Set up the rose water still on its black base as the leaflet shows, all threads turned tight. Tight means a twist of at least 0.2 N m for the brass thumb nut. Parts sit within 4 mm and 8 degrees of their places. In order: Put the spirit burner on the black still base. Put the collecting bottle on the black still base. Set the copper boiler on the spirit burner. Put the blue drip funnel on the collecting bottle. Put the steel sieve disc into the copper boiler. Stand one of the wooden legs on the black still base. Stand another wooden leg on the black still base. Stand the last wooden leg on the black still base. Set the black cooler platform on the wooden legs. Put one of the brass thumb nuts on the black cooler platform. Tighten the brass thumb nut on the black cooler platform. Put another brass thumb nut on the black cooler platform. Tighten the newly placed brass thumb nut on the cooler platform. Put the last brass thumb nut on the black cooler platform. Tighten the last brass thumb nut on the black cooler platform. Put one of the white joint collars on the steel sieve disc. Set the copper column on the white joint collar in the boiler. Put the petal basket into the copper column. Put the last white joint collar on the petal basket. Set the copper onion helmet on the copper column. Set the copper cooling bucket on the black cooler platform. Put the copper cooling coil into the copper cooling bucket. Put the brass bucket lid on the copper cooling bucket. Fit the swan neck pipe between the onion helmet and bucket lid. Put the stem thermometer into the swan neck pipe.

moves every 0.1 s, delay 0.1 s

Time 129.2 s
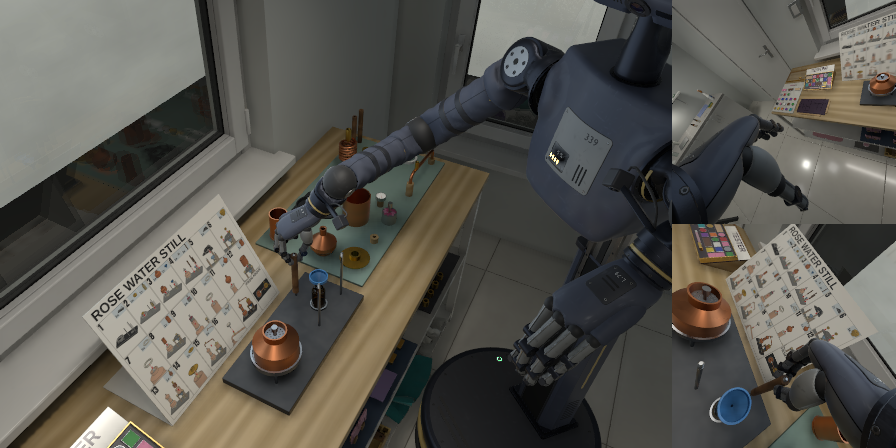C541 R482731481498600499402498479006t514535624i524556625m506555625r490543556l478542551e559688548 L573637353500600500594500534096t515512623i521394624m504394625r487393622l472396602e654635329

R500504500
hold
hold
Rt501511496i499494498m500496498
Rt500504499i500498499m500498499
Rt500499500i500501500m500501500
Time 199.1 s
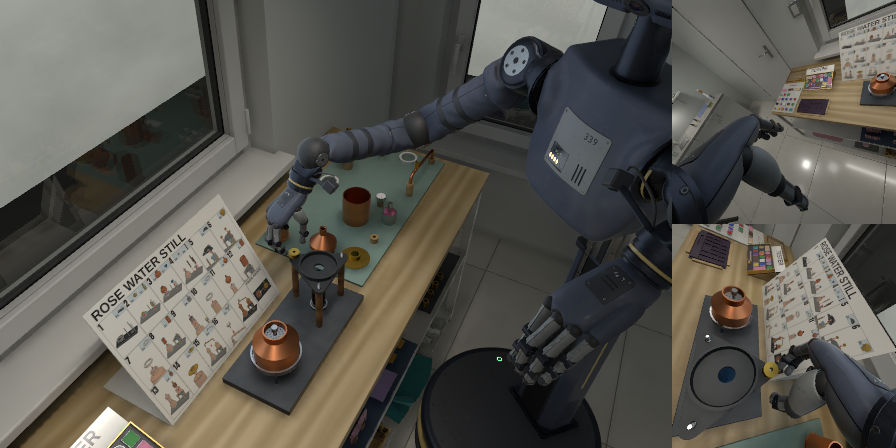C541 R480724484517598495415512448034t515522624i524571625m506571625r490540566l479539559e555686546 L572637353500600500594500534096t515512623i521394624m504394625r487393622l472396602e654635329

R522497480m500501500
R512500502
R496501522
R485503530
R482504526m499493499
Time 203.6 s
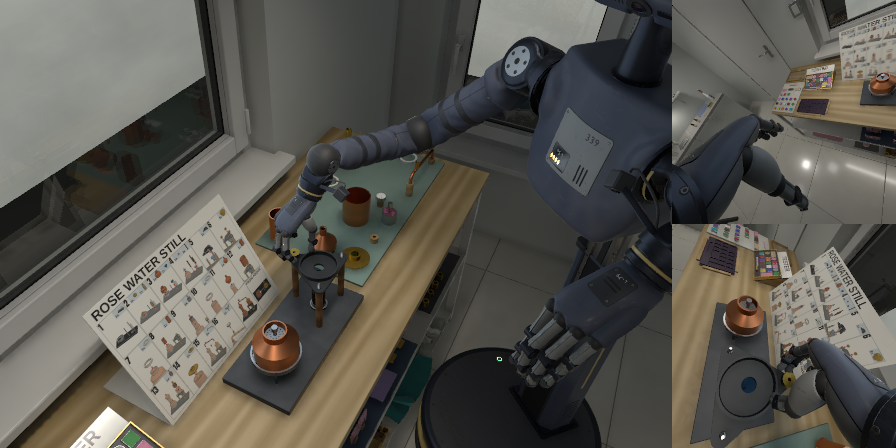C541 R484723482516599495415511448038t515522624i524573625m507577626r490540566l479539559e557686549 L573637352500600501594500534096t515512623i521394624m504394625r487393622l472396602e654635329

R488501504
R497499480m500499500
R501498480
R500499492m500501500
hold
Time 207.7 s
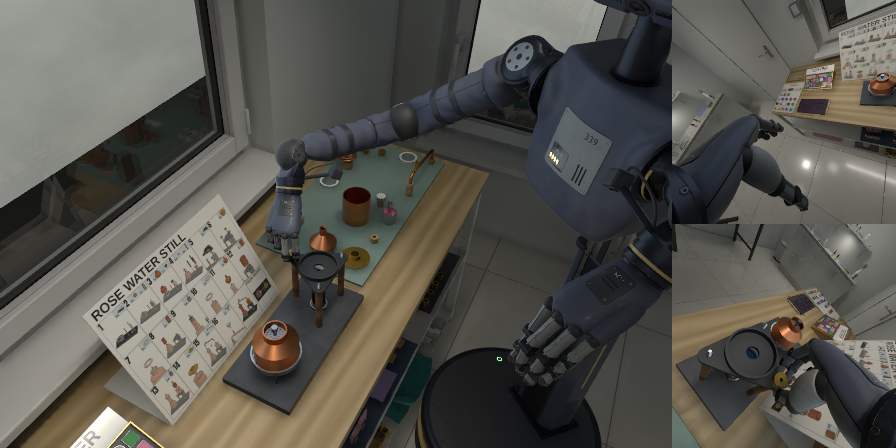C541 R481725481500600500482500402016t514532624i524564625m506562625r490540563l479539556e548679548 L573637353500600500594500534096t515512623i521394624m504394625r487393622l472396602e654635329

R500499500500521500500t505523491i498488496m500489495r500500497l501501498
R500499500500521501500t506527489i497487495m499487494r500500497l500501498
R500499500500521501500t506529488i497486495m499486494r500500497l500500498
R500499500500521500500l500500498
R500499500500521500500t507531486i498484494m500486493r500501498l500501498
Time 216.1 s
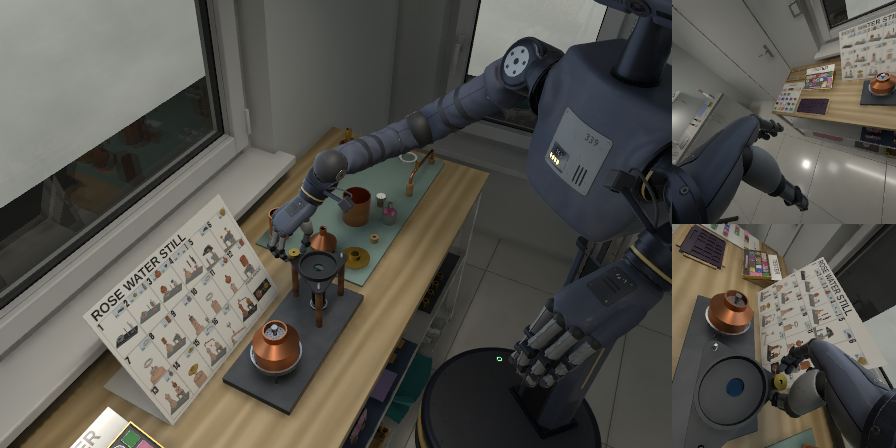C541 R481724481500600501414500449031t516525624i523569625m506573626r490541563l478540557e557685551 L573637352500600501594499534096t515512623i521394624m504394625r487393622l472396602e654635329

R501500500499490500500r500500502l501500501
R500500500500482500500
R499500499500475500500r500500501
R500500500500471500500l500499501
R500499500500470500500
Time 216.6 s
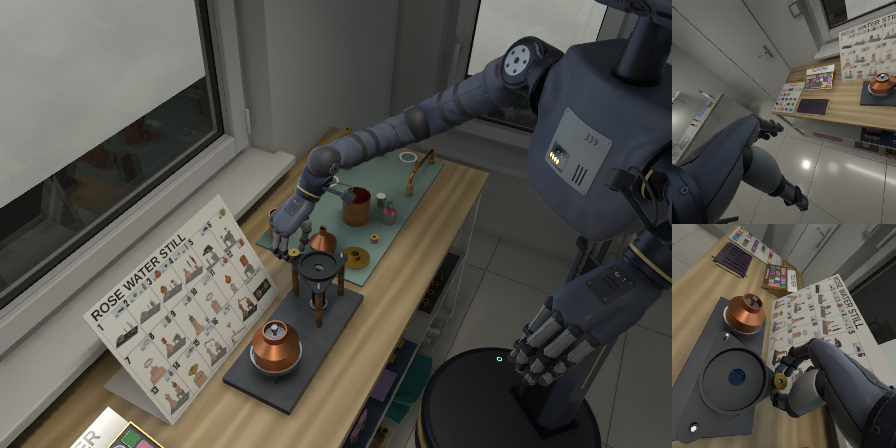C541 R482725480500600500433500425028t515525624i523568625m507569625r490540566l479540559e554681554 L573637353500600500594500534096t515512623i521394624m504394625r487393622l472396602e653635329

R500500500500470500500
R500500500500469499500
R500500500500470499500
R500499500499474500500
R500500500499480500500
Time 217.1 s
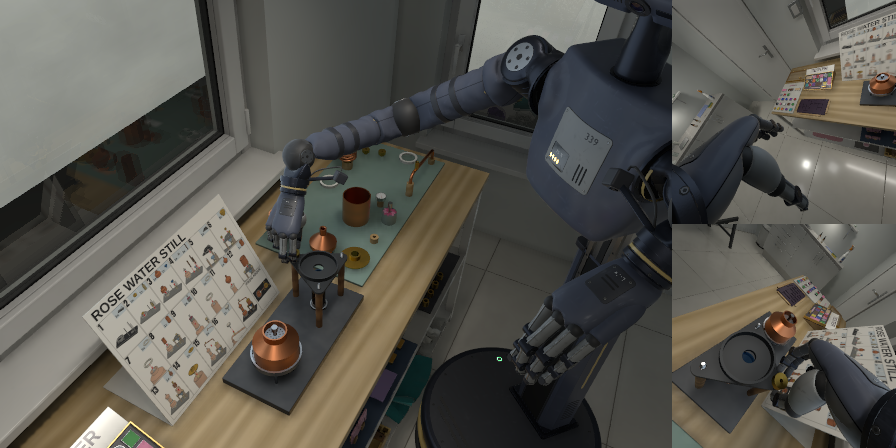C541 R481724481500600501484501401028t515525624i523568625m507569625r490540566l478539559e546676548 L572637353500600500594500534096t515512623i521394624m504394625r487393622l472396602e653635329

R500500500500489500500 L501500500
hold
hold
Ri500499500m500499500
Rt500504500i501496500m500496500
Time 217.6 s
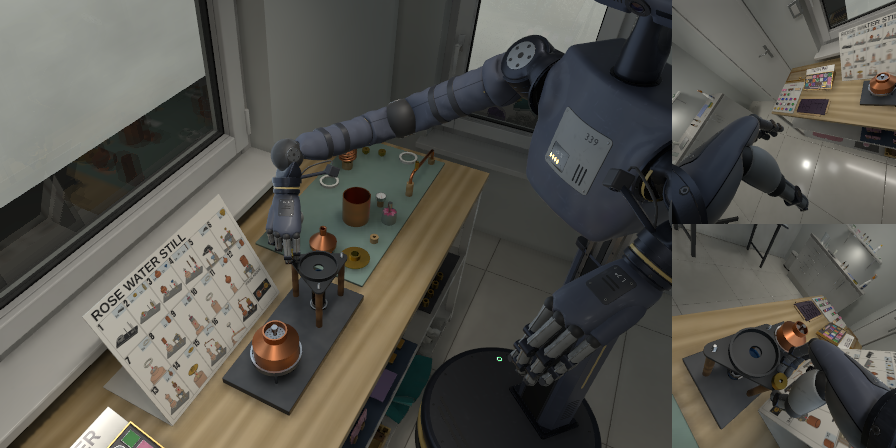C541 R481724481500600500498500400028t515525624i523568625m506569625r490540566l478539559e545675546 L573637353500600500594500534096t515512623i521394624m504394625r487393622l472396602e654635329

Rm500496500
Ri500496500m500496500
Rt500503500i500495500m500496500
R501500500500502500500t499498500i499500500m500495500
R500500501500506500500t500505499i499497499m500498499
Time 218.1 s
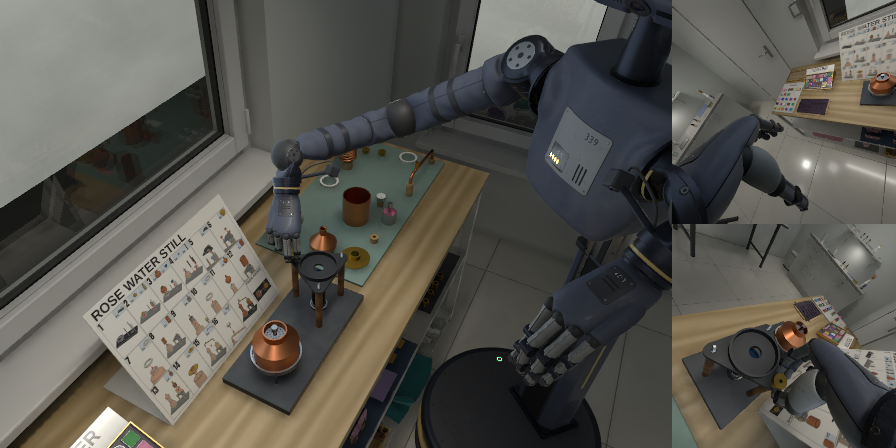C541 R481724480500600500496500400021t515528624i524564626m507563626r490540566l478539559e545675547 L573637353500600500594500534096t515512623i521394624m504394625r487393622l472396602e654635329

R500500501500511500500t502519494i499492497m499493496r500500498l501500498
R500500501500516500500t503525491i499488496m499490495r500500497
R500500501500520500500t503523492i498488496r500500497l501501497
R500500500500521501500i497487496r500500497
R500500500500521501500t506522492m500490496r500500497l501500498
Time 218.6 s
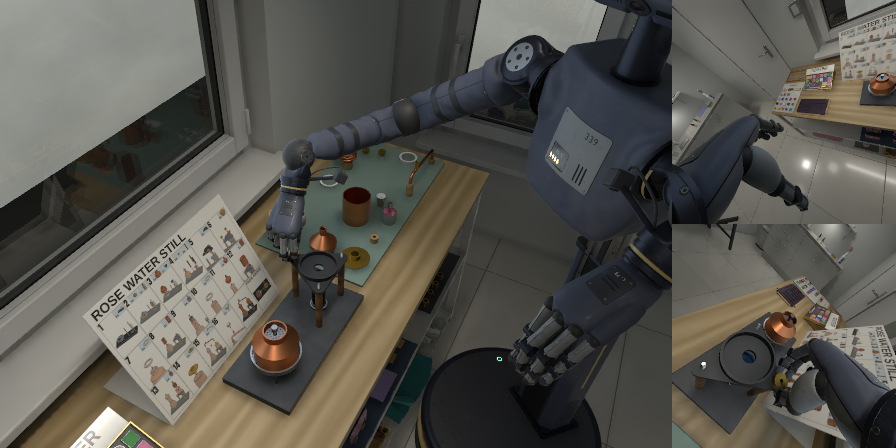C541 R482725481500600500466500406016t512531623i524563625m506562624r490540562l479540556e550678552 L573637353500600500594500534096t515512623i521394624m504394625r487393622l472396602e654635329

R500500500500521500500t508526490i497486495m500489495r500500497l500500498
R500500500500521500500t509527489i498485494m500488495r500500497l500500498
R500500500500521500500t510530487i497484494m499487494l500500498
R500499500500521500500t512531487i497484494m499486494r500501497l500501498
R500499500500521500500l500501498
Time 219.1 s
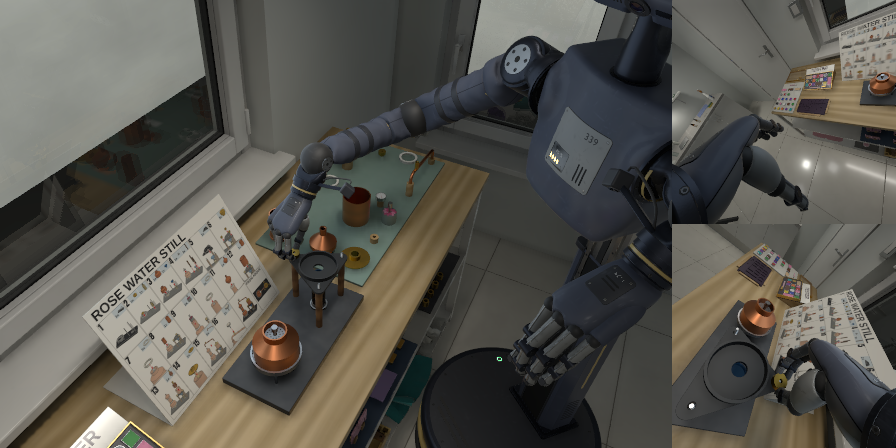C541 R481725481500600500432500426013t509533623i524562625m506560624r490540558l479540553e554680554 L573637353500600500594500534096t515512623i521394624m504394625r487393622l472396602e654635329

R501499499500520500500t513530487i497482493
R501499499501518500500
R501499499501515500500t516529487i495482493m499489495r500501499l500501499
R501499498500509500500
Rt519529487r499501499
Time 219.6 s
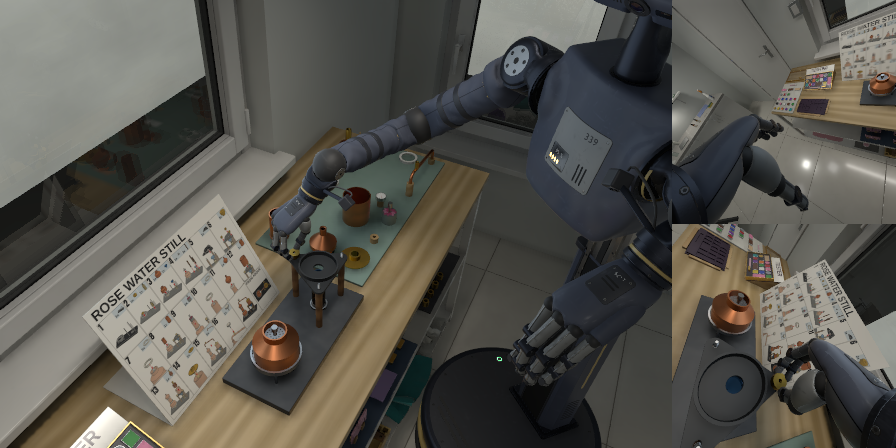C541 R481725481500600500414500449010t508535622i524562625m506557623r490542556l478542551e557684552 L572637353500600500594500534096t515512623i521394624m504394625r487393622l472396602e654635329

Ri497480492m500493496r499502499
Rm500498499
R501499498500500500500i497478491m500503502r500501500
hold
Rt515526487i495479491m500497498
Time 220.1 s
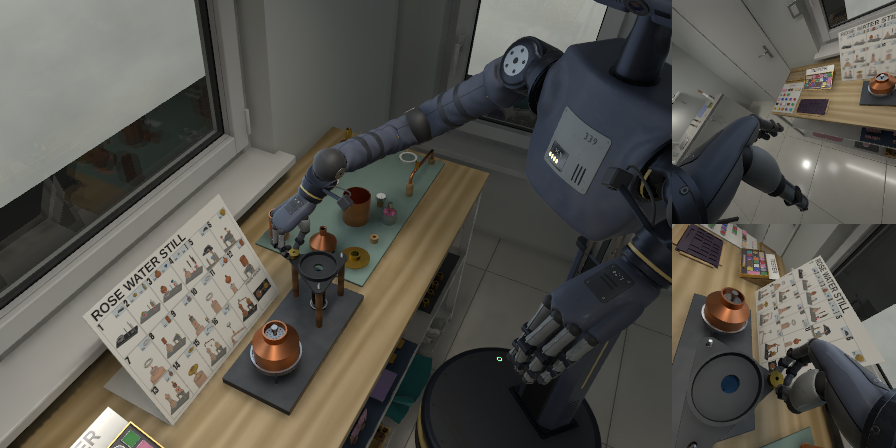C541 R480725482499600500413499450007t512536622i527563625m506553621r490543556l478542551e557684553 L572637353500600500594500534096t515512623i521394624m504394625r487393622l472396602e654635329

hold
Rt513522490i494481492m500497498 L501500499
R503499494t506509497i498492497m500501501
R504499492t500499500i501500500m500504502
R504499492500499499500t500498500i502501500m500505502
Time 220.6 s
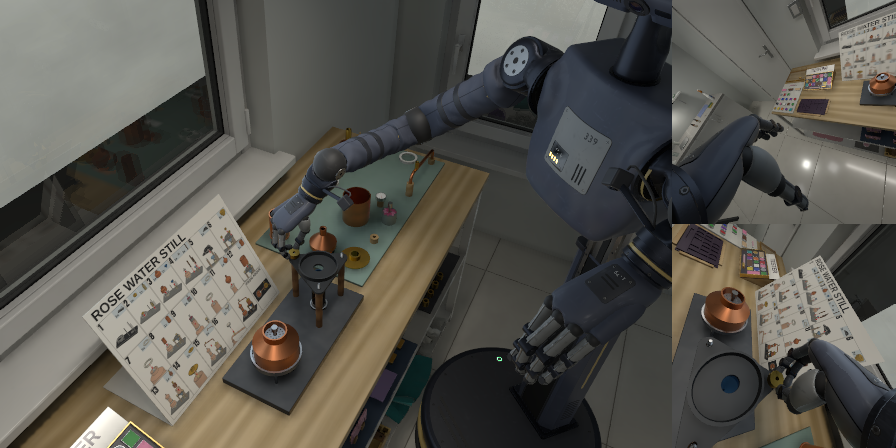C541 R481725482499600501413500450007t510535622i525564625m506550620r490543556l478542551e557684552 L573637353500600500594500534096t515512623i521394624m504394625r487393622l472396602e654635329

Rt502498500i502503500m500506502
Rt503497500i501504500m500508502
Rt504489501i500509500m501518504r500498503l500499503
Rt505488502i498505500m501523506r500499503
Rm502526507r500498506l501498506
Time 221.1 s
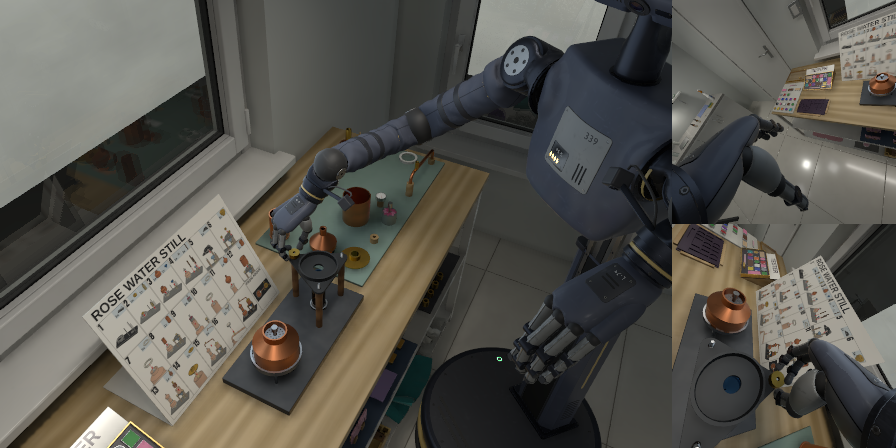C541 R481724481500600500414500450030t514524623i526572625m506566623r490542558l478541553e557684552 L573637353500600500594500534096t515512623i521394624m504394625r487393622l472396602e654635329

Rt501497501m501511503r500499504l500499503
R500501501i499500500m500499500l500500503
R500500503t500501500r500500502l500500502 L499499502
Rm500496499r500500502
R500494501500501500500m500498500r500500502
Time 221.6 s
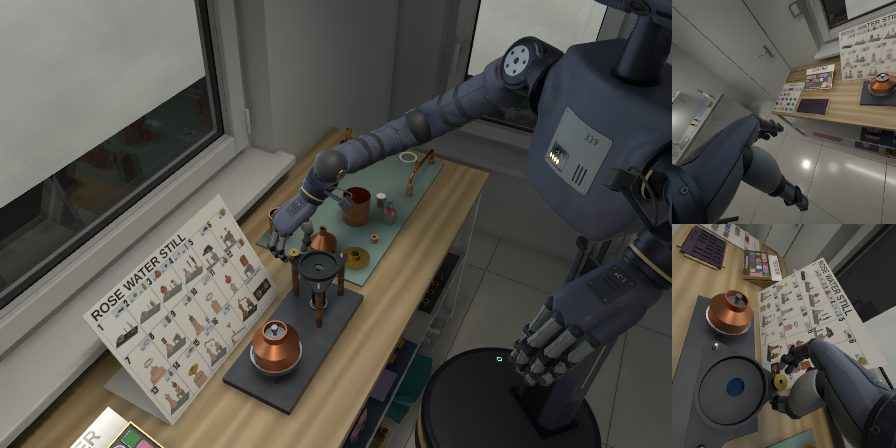C541 R481724481500600500414500449036t515521624i524572625m506573625r490541564l478540558e557684552 L573637353500600500594500534096t515512623i521394624m504394625r487393622l472396602e653635329

R500487500500502500500r500500502l501500501
R501483501500506500500
R502484504500511500500
R504484510500515500500l500499501
R507485518500517500500
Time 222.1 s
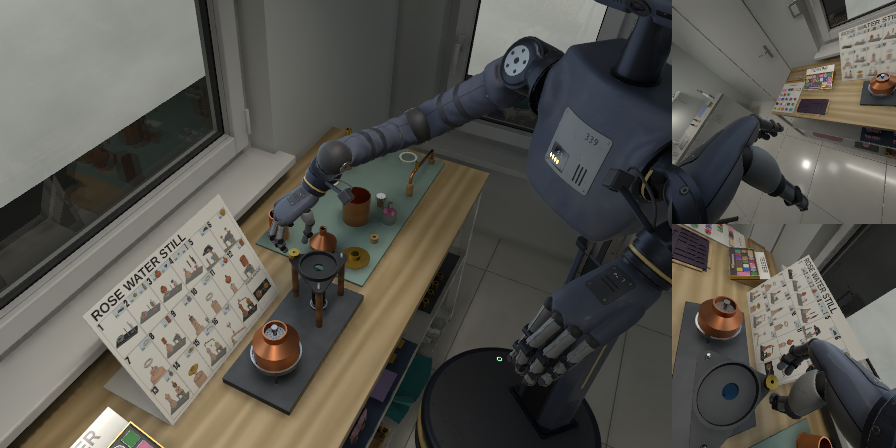C541 R482716483500600500407500464036t515521624i524572625m507572625r490541565l479539559e557684552 L572637353500600500594500534096t515512623i521394624m504394625r487393622l472396602e653635329

R510488525500518500500 L501500500
R512492529500518500500
R513496530501517500500
R513498532501517499500
R513500534500518499500
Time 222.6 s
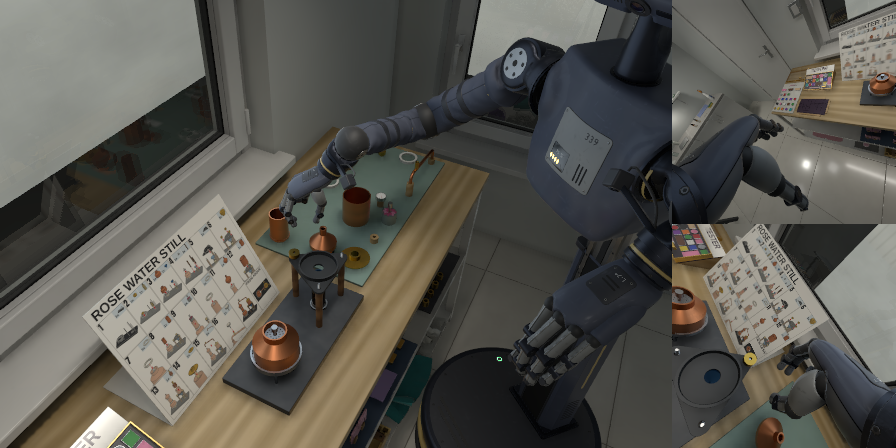C541 R489712499500600500400500497036t515521624i524572625m507572625r490541565l478539560e564684560 L573637353500600500594500534096t515512623i521394624m504394625r487393622l472396602e654635329

R514502535500518500500
R515502536501518500500
R515502537501518499500
R516503538500518499500
R517503539500518500500e520492520
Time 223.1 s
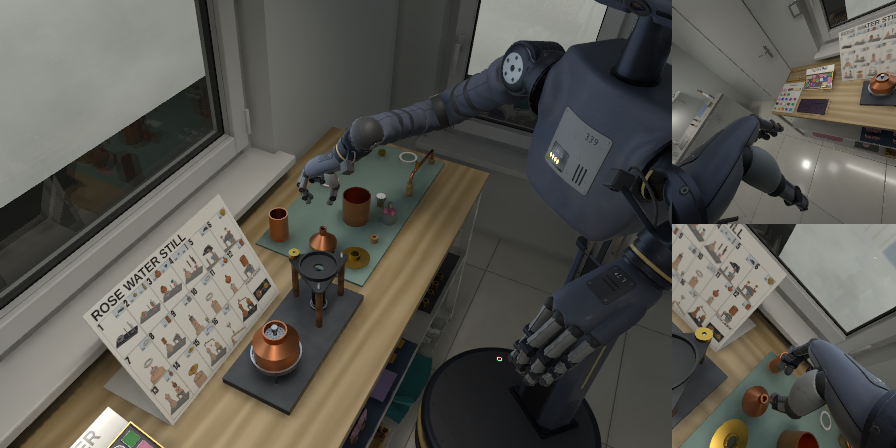C541 R497713519500600500405500531036t515521624i524572625m507572625r490541565l478539560e575683570 L573637353500600500594500534096t515512623i521394624m504394625r487393622l472396602e654635329

R517502540501518500500e521491520
R518502541501517499500
R519502542500517499500
R520503544500518500500
R521503546501518500500
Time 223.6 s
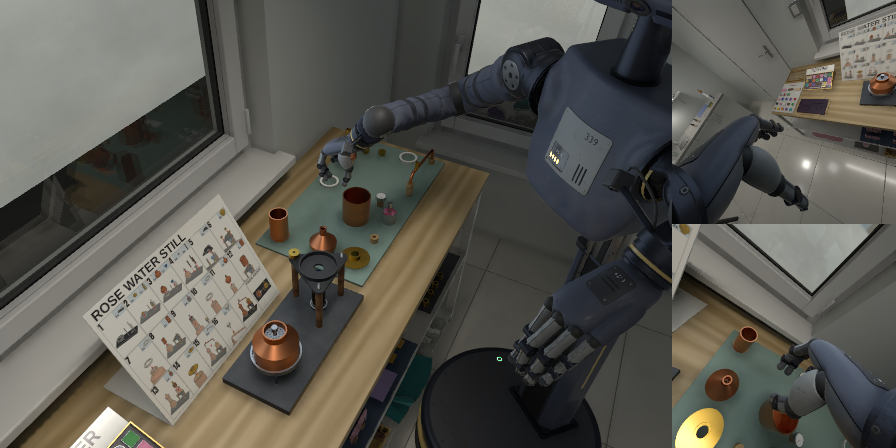C541 R508715542500600499421500561036t515521624i524572625m507572625r490541565l478539560e589678580 L573637353500600500594500534096t515512623i521394624m504394625r487393622l472396602e654635329

R522502547501518499500
R522503547501517499500
R521504548501516500500
R520506549500516500500e530497503
R519508549500516500500e527498501
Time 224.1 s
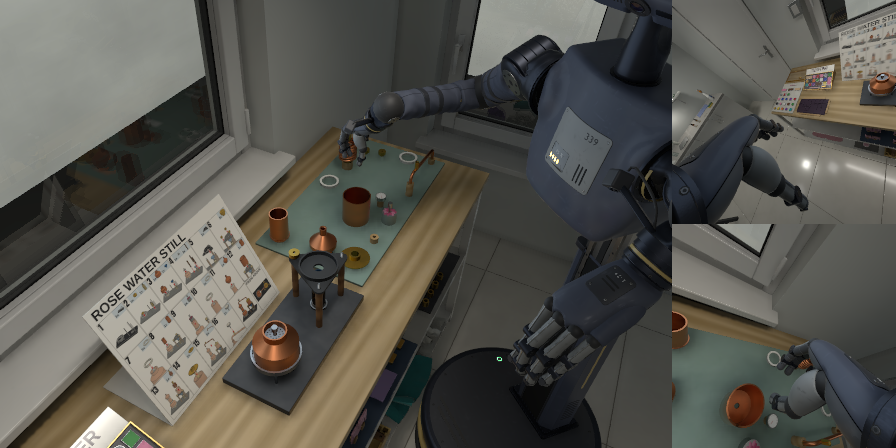C541 R519716569500600499445500583036t515521624i524572625m507572625r490541566l478539560e606676583 L573637353500600500594500534096t515512623i521394624m504394625r487393622l472396602e654635329

R516510549501514500500e523500499
R514512549501514499500e519500498
R512514549501513500500e514500498
R511517549501512500500
R508518549501511500500
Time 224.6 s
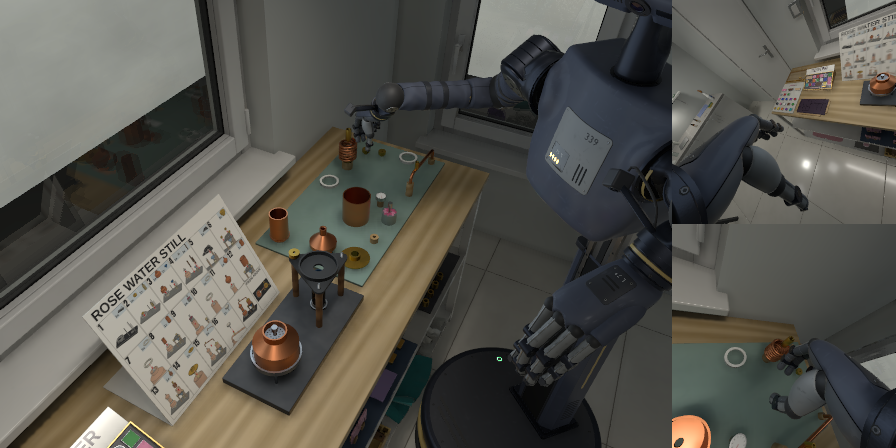C541 R527724596500600500468500595036t515521624i524572625m507572625r490541566l478539560e616676582 L573637353500600500594500534096t515512623i521394624m504394625r487393622l472396602e654635329

R506520548501511500500
R505522547500510500500e495501500
R504523547500509500500e491499502
R502523547501509500500e487501501
R502525546501508500500e484502500
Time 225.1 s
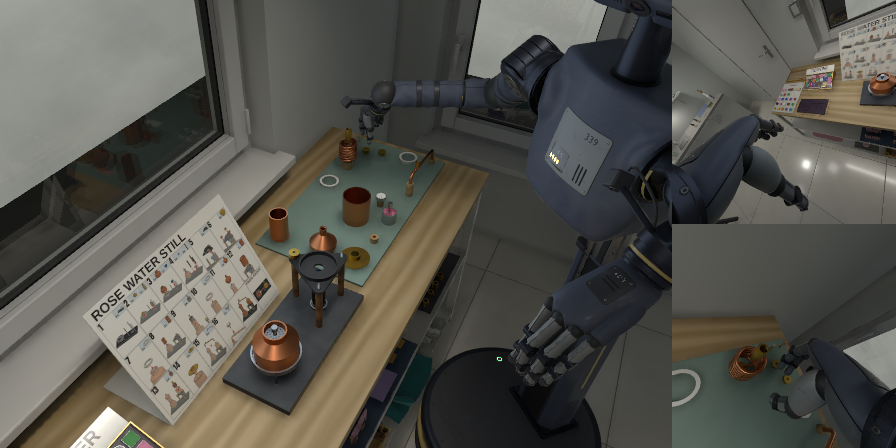C541 R530736623501600499486501599036t515521624i524572625m507572625r490541566l478539560e613677582 L573637353500600500594500534096t515512623i521394624m504394625r487393622l472396602e654635329

R502526542501507500500e481502499
R502527538501506501500e480503498
R501523527501504501500
R500518515501503500500
R499510506
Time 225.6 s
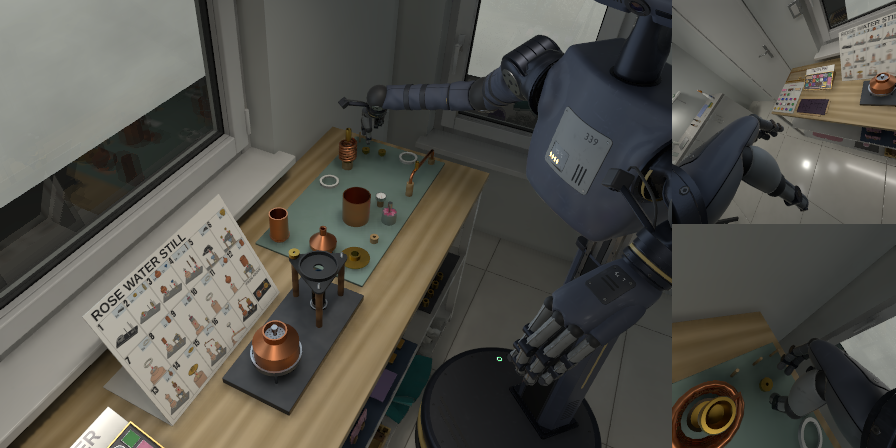C541 R532749640501600500497500600036t515521624i524572625m507572625r490541566l478539560e603678581 L573637353500600500594500534096t515512623i521394624m504394625r487393622l472396602e654635329

R499503501
R500500499
hold
hold
R500506500
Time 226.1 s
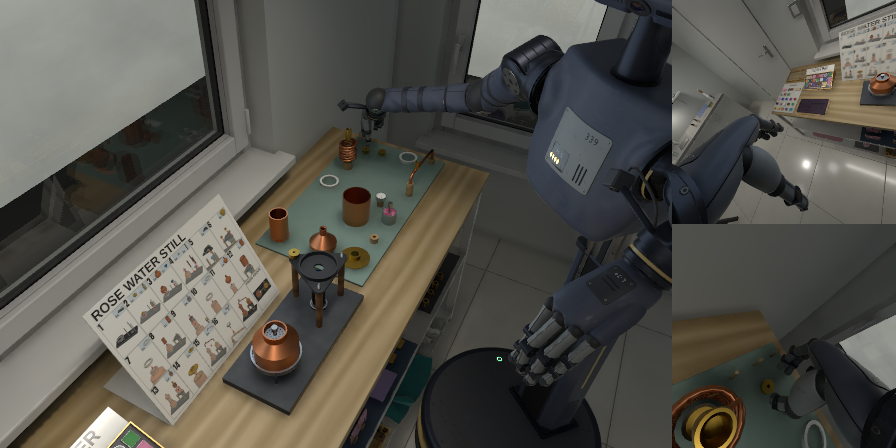C541 R531750640501600500497500600036t515521624i524572625m507572625r490541566l478539560e602679581 L573637353500600500594500534096t515512623i521394624m504394625r487393622l472396602e654635329

R499513500
R499517500
R500519500500500501500
R500517499
R500513499
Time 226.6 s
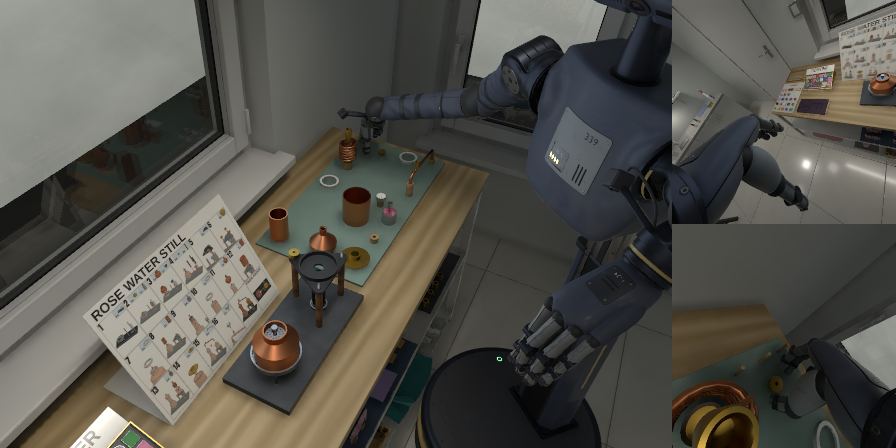C541 R531759640500600500497500600036t515521624i524572625m507572625r490541566l478539560e599682578 L573637353500600500594500534096t515512623i521394624m504394625r487393622l472396602e654635329

R500507500
hold
hold
Rt500502500i500497500m500497500
Rt500505500i500495500m500495500
Ri500495500m500495500
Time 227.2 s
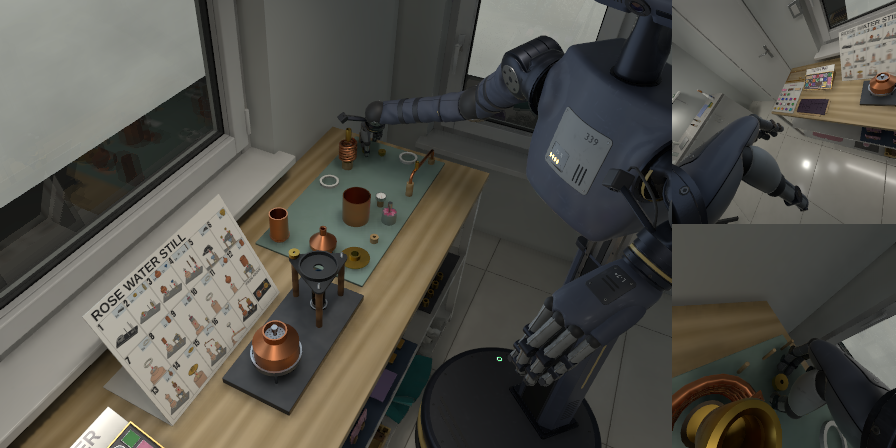C541 R531761640500600500497500600031t515523624i524570625m507569625r490541566l478539560e598682578 L573637353500600500594500534096t515512623i521394624m504394625r487393622l472396602e654635329

Rt500504500i500495500m500495500
Rt500504500i500495500m500495500
Rt500504500i500494500m500495500
Rt500501500i500494500m500495500
Ri500499500m500499500
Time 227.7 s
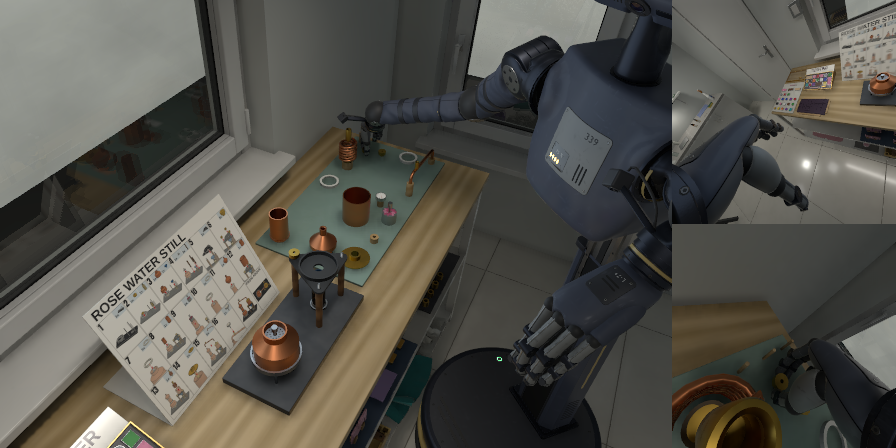C541 R531761640500600500497500600020t515527625i524562626m507563626r490541566l478539560e598682578 L573637353500600500594500534096t515512623i521394624m504394625r487393622l472396602e654635329

Rt500506499i499498499m500498499l501500499
Rt501512497i499497498m500496497r500500497l501500497
R501499500t501514496i499495498m499495497
R500492500500499500500t501512497r500500497l501500497
R500483499500498500500i499494498m499493498r500500497l501501497
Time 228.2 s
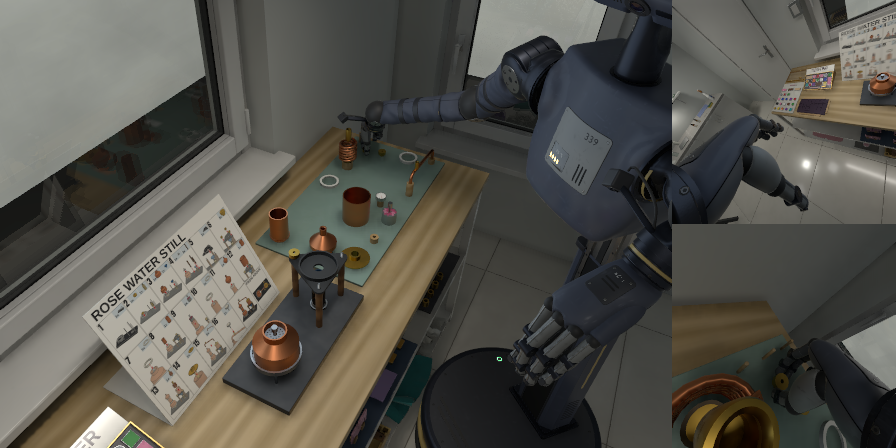C541 R531759640500600500496500600018t515529624i524562625m506563625r490541563l479539557e599682578 L573637353500600500594500534096t515512623i521394624m504394625r487393622l472396602e654635329

R500471492500495500500t500509498i499495499m500494498
R501462483500491500500t500508498m500495499r500500497l500500498e530485513
R502461471500488500500l500500498
R503466461500487500500t501510498m500495498r500501497l500500498
R503474453499486499500t501511497i499495498m500494497l500501498
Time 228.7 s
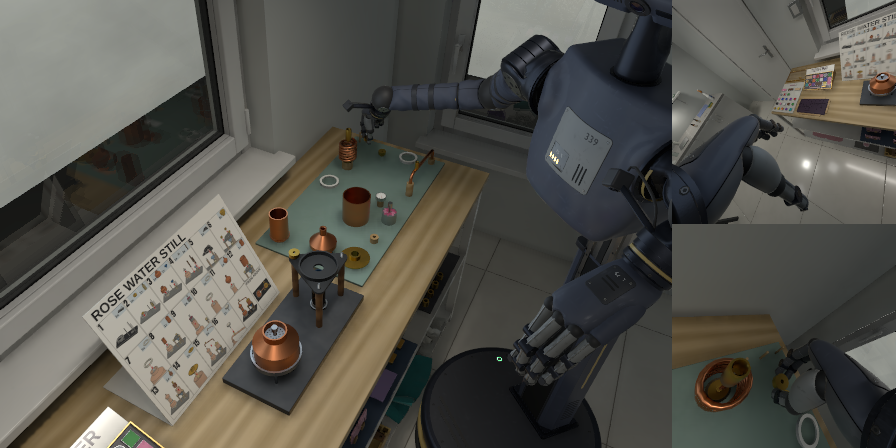C541 R532741628499600501479499598019t515529624i524562625m506562626r490541558l479540553e614676583 L573637353500600500594500534096t515512623i521394624m504394625r487393622l472396602e654635329

R502480450499485499500t501512497i499494498
R503486448499484500500r500501499l500501499e523494499
R503489447499483500500m500494498l500501499e521493500
R502490447499482500500r499501499e516494500
R500490447500481500500e511494500
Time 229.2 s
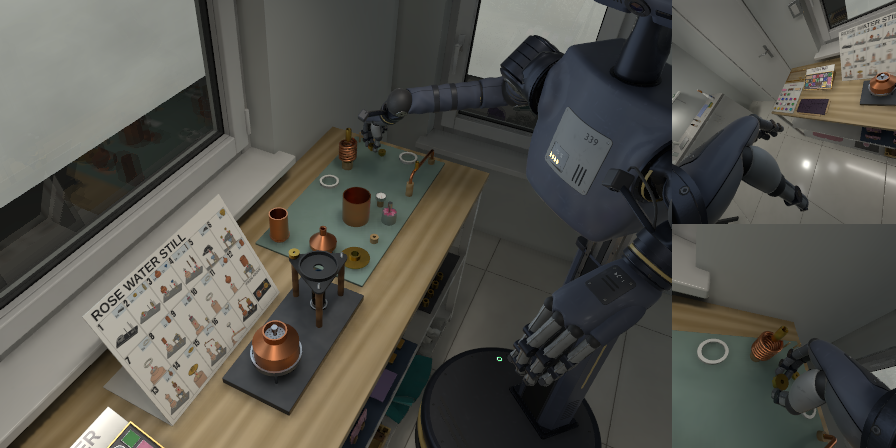C541 R533733600500600500450500587018t515529624i524562625m506562625r490542556l478541551e626673582 L573637353500600500594500534096t515512623i521394624m504394625r487393622l472396602e654635329

R498491448500481500500e507495501
R497492449499481500500e502495503
R495491450499481500500e497495504
R494491451499482500500e491495505
R492491452499482500500
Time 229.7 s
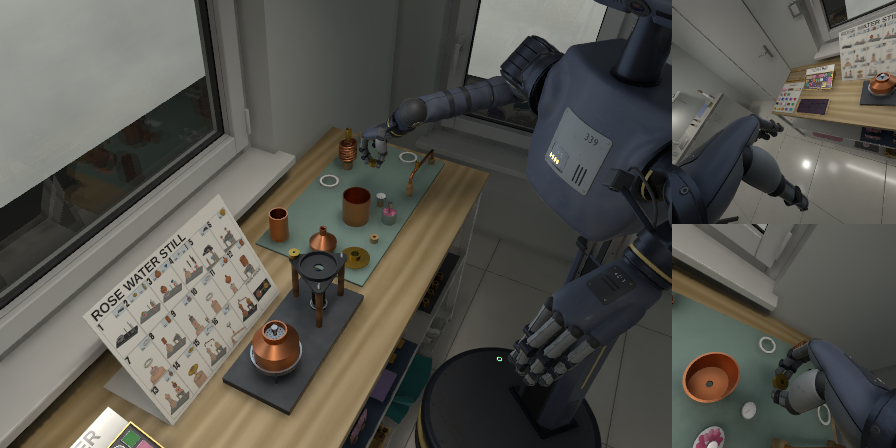C541 R531728572500600501423499564018t515529624i524562625m506562625r490542556l478541551e626670584 L573637353500600500594500534096t515512623i521394624m504394625r487393622l472396602e654635329

R490491453499482500500
R489491454500482499500
R488492454500481499500t501511497i499496499r500501499
R487492454499481500500t501510497m500495498e468497506
R486491454499482500500t501511497e464498505
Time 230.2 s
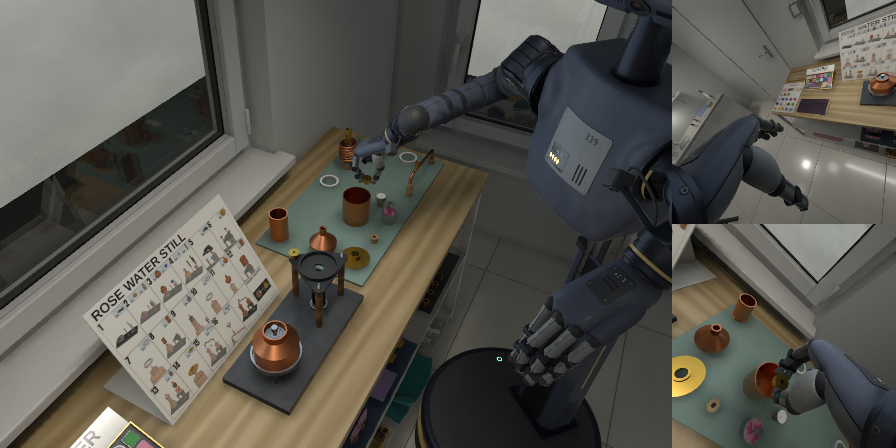C541 R525723546500600501406500533018t515529624i524562625m506562625r490543556l478541551e613670587 L573637353500600500594500534096t515512623i521394624m504394625r487393622l472396602e654635329

R485491454499482500500t501512497i499494499m500494498e461501500
R484492452499482500500e461503497
R484493451499482500500
R484493451499482500500
R484494450499482500500
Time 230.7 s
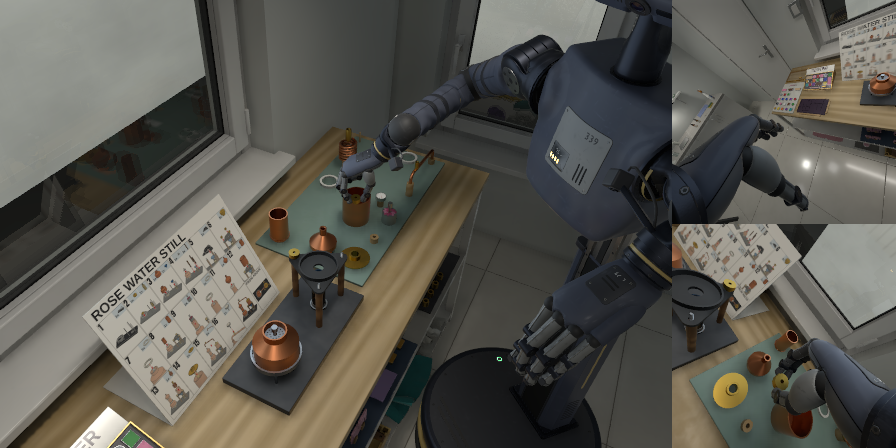C541 R516719519500600501400500499018t515529624i523562626m507563626r490543556l478541551e591673584 L573637353500600500594500534096t515512623i521394624m504394625r487393622l472396602e654634329

R484495448499482500500
R484495448499483501500
R484495447499483500500
R484496447499484500500
R484497447499485500500
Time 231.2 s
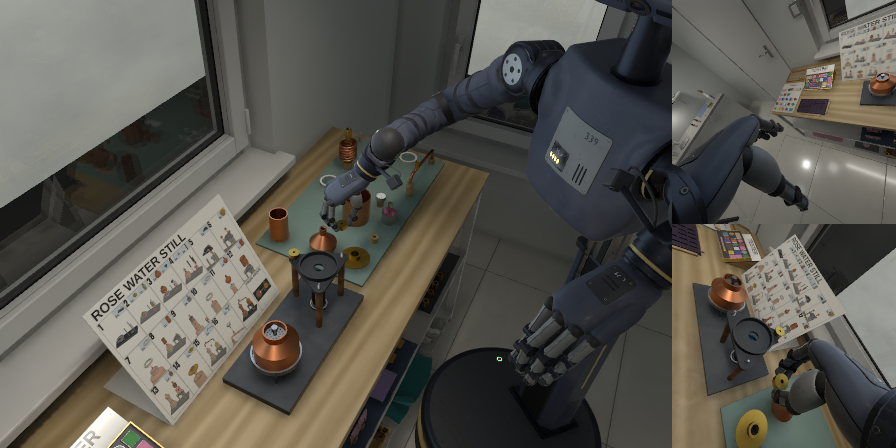C541 R507716491500600501406501467018t515529624i523562626m507563626r490543556l478541551e572684566 L573637353500600500594500534096t515512623i521394624m504394625r487393622l472396602e654634329

R484498448499487500500
R484498448499488500500
R485499450499489501500
R486500454499490501500
R490502464500493500500
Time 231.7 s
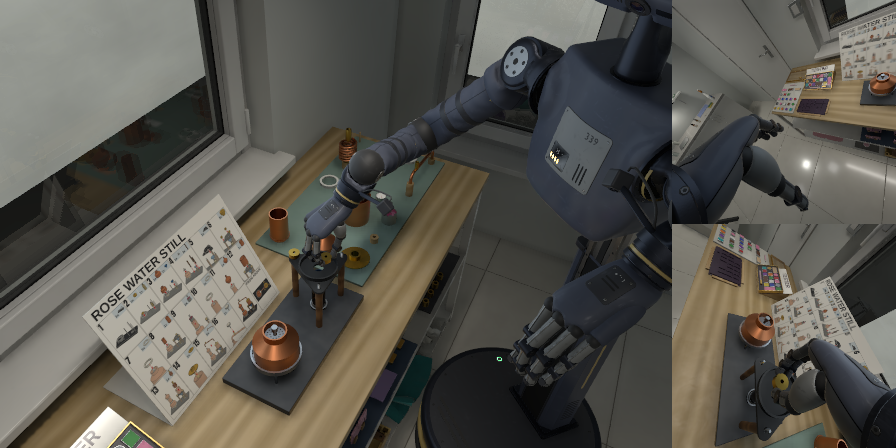C541 R499716463500600500416500446018t515529624i523562626m507563626r490543556l478541551e557689544 L573637352500600500594500534096t515512623i521394624m504394625r487393622l472396602e654634329

R493504476500496500500
R496503488t500510498i500495498
Rt500508498i500496498m499495498
hold
Ri499497499
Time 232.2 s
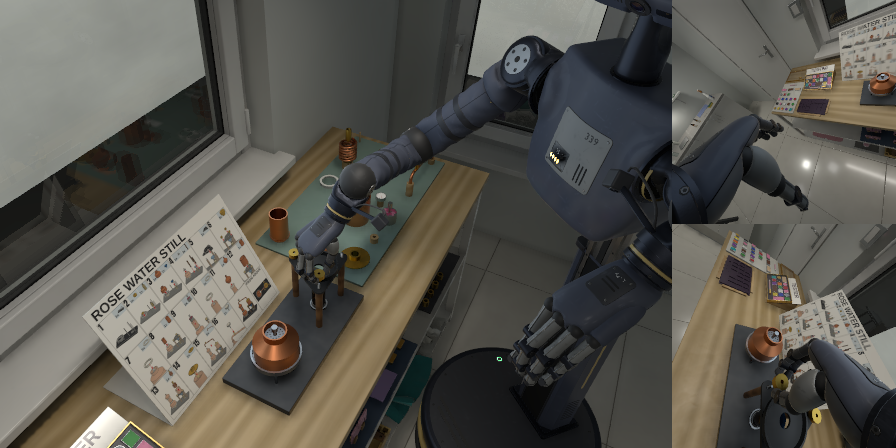C541 R497717457500600501418501443019t515528624i524561625m506562626r490543556l478541551e555689538 L573637353500600500594500534096t515512623i521394624m504394625r487393622l472396602e654634329

Rt501509498r500500501
R500502500
R500504501499500500500
R500505501
R499505501
